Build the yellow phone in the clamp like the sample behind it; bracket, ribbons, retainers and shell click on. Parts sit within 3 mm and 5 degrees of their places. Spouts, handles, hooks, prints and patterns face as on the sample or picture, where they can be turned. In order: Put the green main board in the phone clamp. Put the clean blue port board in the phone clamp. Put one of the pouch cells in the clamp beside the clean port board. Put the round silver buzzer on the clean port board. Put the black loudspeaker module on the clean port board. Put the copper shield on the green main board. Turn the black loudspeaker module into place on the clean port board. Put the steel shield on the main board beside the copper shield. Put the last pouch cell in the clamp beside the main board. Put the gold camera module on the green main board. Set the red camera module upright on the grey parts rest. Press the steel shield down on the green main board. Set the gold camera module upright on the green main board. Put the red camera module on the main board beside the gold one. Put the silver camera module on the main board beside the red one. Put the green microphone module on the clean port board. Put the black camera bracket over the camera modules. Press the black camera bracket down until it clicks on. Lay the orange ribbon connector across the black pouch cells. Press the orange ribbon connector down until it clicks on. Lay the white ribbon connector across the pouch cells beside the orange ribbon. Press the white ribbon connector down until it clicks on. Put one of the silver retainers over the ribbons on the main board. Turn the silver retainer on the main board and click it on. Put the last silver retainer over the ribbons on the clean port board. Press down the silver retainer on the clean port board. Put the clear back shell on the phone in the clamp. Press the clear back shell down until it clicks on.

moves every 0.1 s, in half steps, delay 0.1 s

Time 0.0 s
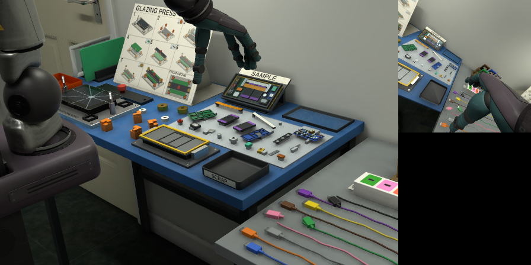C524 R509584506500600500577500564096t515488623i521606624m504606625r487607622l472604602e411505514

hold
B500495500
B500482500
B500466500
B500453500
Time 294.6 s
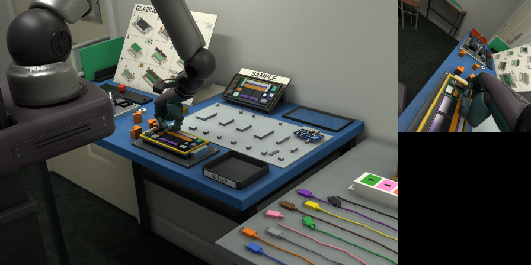C524 R472647577494600500433496574000t518536606i519554608m507544567r490542560l478540554e464515560

Rt500495501i499505500
hold
Rt500498500i500503500
Rt500500499
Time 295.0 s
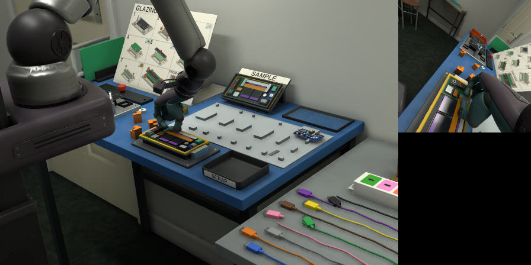C524 R472647577494600500433496574005t518532607i518558607m507544567r490542560l478540554e464515560

R499500497t500501499
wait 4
R499496497
R499492497i499501501
R501488496
R501486496i499502500m500500503r500500502l500500501
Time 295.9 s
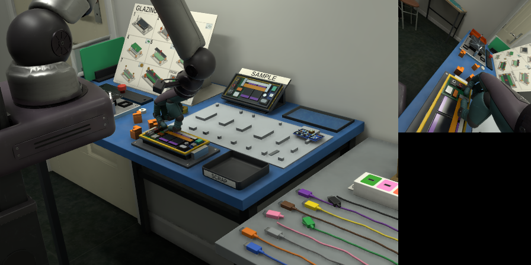C524 R472646577494600500433496574004t518533606i518559608m507544567r490542560l478540554e464515560

R501486496499500497500t500500501m500499505r500498503l500500502
R501488496497500497500r500498504l500500503
R502490494494500494500m500499504l500500502
R505494491491500490500m500500502r500500502
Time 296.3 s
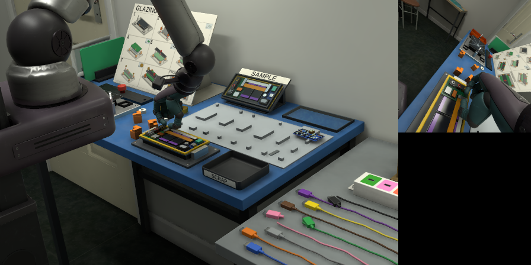C524 R472644577495600499433497574004t518533607i518561608m507543571r490540563l478540557e463513559

R508498490488500487500m500500502r500500502l501500501
R510502489486500486500
R508504488488498487500m500500502
R507504492489498490500l500499501
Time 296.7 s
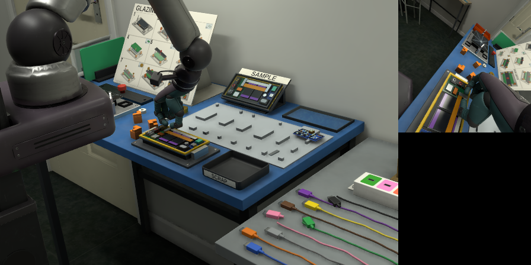C524 R473644575502600492433507574004t518533607i518561608m507543573r490540565l479540558e459511560

R505504493
R502502494498500495500
Rl501500501
Rl501500501
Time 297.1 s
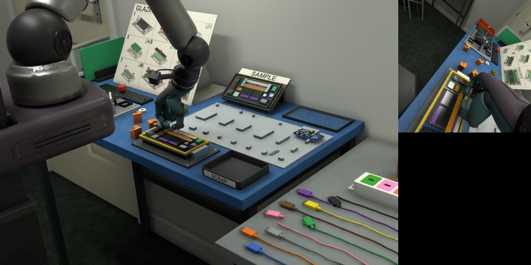C524 R474645574506599489433512573004t518533607i518561608m507543574r490540565l478539559e456511561

R501498498500500500500
hold
hold
R499500497
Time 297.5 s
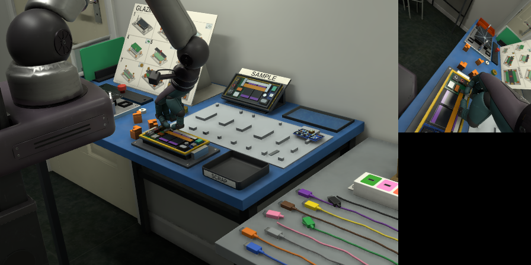C524 R474645574506599489433512573004t518533607i518561608m507543575r490540566l479539560e456511561

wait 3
R499500497
hold
hold
R499500497
R499504497
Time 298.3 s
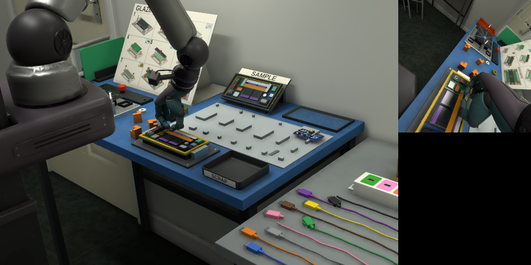C524 R474645574506599489433512573004t518533607i518561608m507543575r490540566l479539560e456511561

R501506498
R501510496
R501512496
R502514494
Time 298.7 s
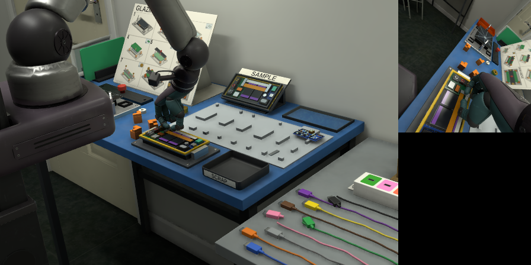C524 R474646574506599489433512573004t518533607i518560607m507543575r490540566l479539560e457511561

R503516492i500501502
R503520492
R503524491i499502504
R504526489i499503505
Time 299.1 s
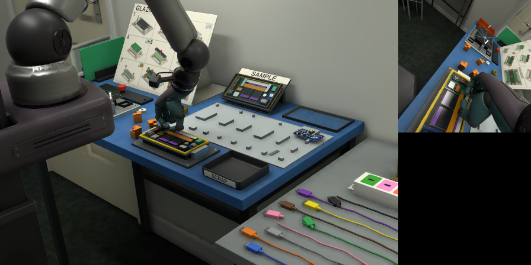C524 R474647575505599490433511574003t518533607i519559605m507543575r490540566l479539560e458512562

R504528489
R505532487i498505507
R505536487i498506508
R501500498500500500500i498507509
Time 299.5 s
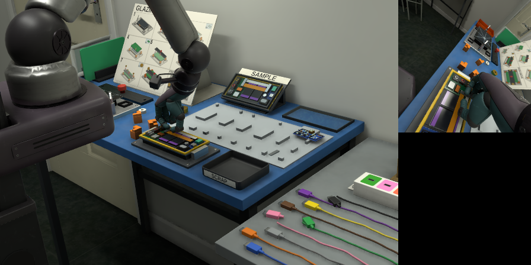C524 R474647575504599491433510574002t518533607i519558603m507543575r490540566l479539560e459513562

Ri498508510
Ri498509510
Ri498509508
Ri497510507
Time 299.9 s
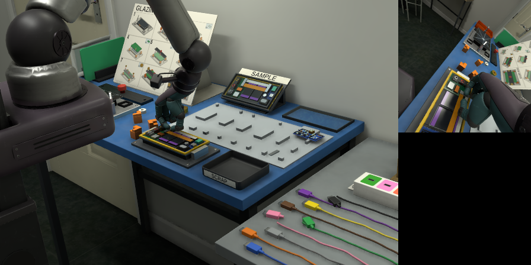C524 R474646575503600491433508574002t518533607i519558608m507543575r490540566l479539560e459512561

Ri497510506
Ri497511506
R502502501
R502492501i497512506
R500490500i497512505
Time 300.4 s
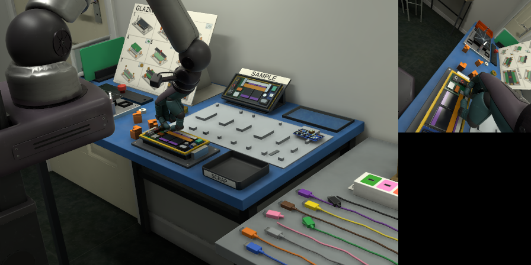C524 R474646575503600491433509574003t518533607i518558609m507543575r490540566l479539560e458512561

R500492500
Ri499507501
Ri499502500
Ri501493496
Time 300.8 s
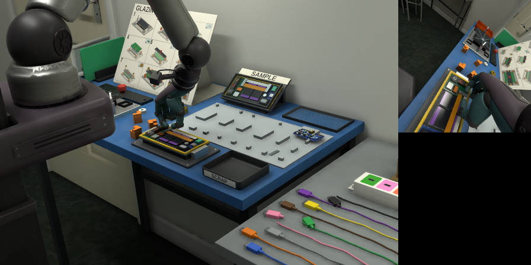C524 R474645575504599491433509574008t518533607i516570613m507543575r490540566l479539560e458511560

Ri502492496
Ri502493496
Ri501497498
R501498498
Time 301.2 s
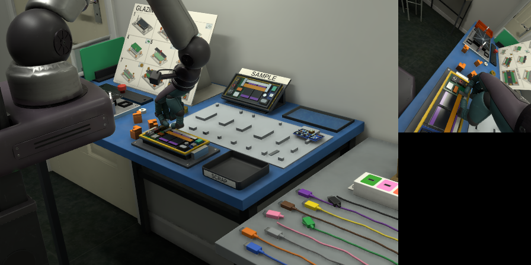C524 R474644575504599491433510574005t518533607i518562609m507543575r490540566l479539560e457511560

hold
hold
R508494494
R519488490
R538486482502502501500
